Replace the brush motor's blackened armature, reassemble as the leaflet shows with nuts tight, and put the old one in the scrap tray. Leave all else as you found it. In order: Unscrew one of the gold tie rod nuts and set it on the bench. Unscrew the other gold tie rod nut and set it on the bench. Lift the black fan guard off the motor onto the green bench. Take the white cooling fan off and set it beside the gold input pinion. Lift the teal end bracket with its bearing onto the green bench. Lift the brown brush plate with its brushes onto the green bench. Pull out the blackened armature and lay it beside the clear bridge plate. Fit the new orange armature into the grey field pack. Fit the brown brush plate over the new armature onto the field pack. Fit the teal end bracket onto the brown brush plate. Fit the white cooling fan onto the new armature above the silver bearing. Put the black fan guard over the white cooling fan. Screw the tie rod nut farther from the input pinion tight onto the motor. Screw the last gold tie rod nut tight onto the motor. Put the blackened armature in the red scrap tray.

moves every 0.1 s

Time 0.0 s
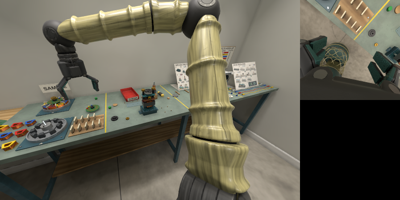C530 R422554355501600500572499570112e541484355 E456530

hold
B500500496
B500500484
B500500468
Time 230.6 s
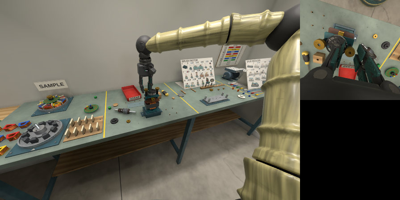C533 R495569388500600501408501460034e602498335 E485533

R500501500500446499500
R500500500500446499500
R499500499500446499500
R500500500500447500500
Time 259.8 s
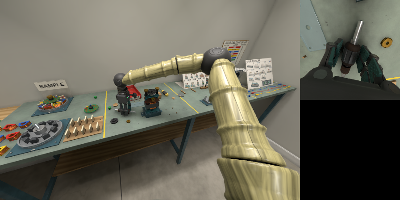C533 R458615390501600499481500402038e570525364 E485533

R500499500501500500460
R500499500500500500490
R500499500500500500490
R500494500500500500490
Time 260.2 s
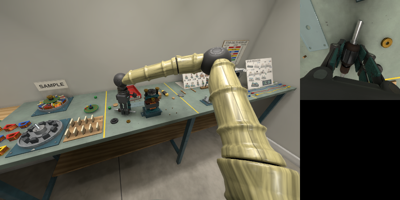C533 R458615390501600500481500402036e571524364 E485533

R500485500500502500500
R499473506500506500500
R499462516501512500500
R499461528501516500500
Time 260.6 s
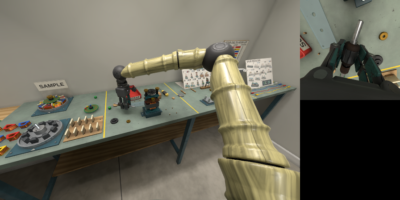C533 R458605394501600500472500404036e570520362 E485533

R499467538500518500500
R499476546500518500500
R500482550501518500500
R499486551501519500500
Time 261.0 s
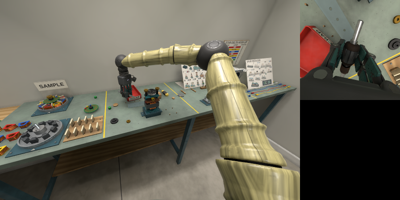C533 R458594413501600499446500416036e564518361 E485533

R499490552501519501500
R499495552501518500500
R499499553501518500500
R498504552501518500500
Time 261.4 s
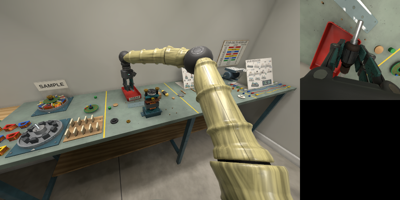C533 R457592439501600498422500437036e552524365 E485533

R499509549502518500500
R500515539502516500500
R499519524501511500500
R499515510501506500500
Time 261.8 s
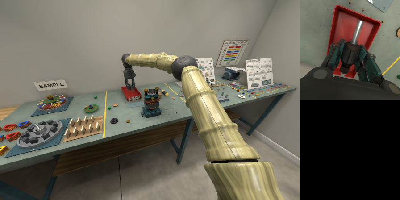C533 R457598453501600499411500454036e541533368 E485533

R499506503
R500499499501501500500
hold
hold
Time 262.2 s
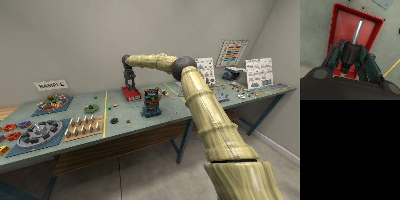C533 R457600454501600500410501456036e540534369 E485533

R499504503
R498511506500501500500
R498520505500502500500
R499523503501502500500
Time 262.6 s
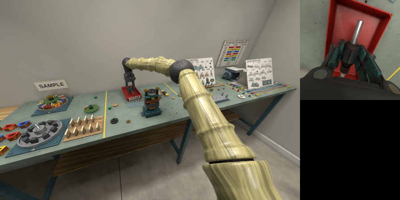C533 R456607456501600499409501457036e539538370 E485533

R500520501
R501514500
R500508499
R500504499
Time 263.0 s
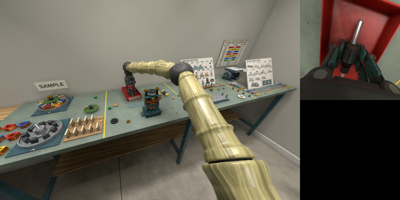C533 R456614456501600500409501458036e539541371 E485533

R500501499
hold
hold
R500498500
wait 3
R500500499500500500525
R500501499
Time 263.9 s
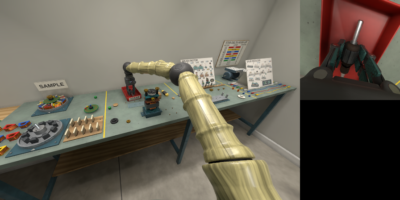C533 R456614457501600500409501458039e539541371 E485533

hold
R500501500
hold
hold
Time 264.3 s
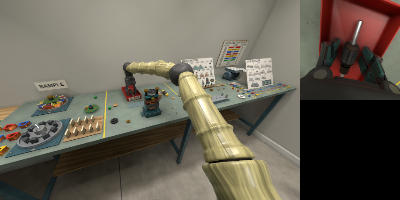C533 R456614457501600500409501458062e539541371 E485533

R499496500
R499488500
R500477499
R500465499
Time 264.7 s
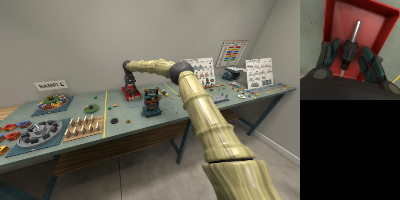C533 R456609456501600500409501458062e539539370 E485533

R501457497
R502455491
R503455484
R504457478
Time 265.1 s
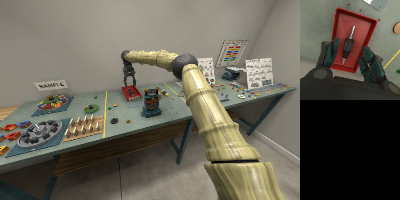C533 R457590453501600500409501458062e541530367 E485533

R504460473
R505466472
R506472473
R505482477
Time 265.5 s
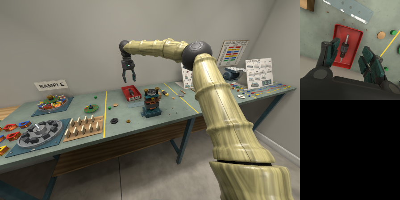C533 R459575441501600501409501458062e550518362 E485533

R503491484
R500497493
hold
hold
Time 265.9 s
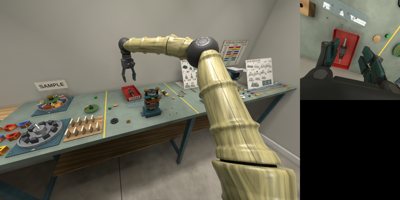C533 R460572437501600500409501458062e553516361 E485533

hold
hold
hold
hold
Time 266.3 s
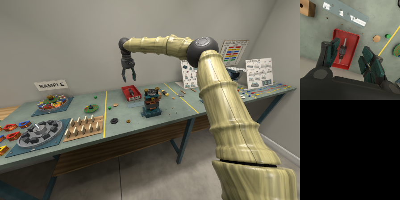C533 R460573437501600500409501458062e553516361 E485533

hold
hold
hold
hold
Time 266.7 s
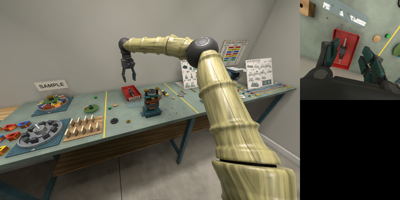C533 R460573437501600500409501458062e553516361 E485533

done
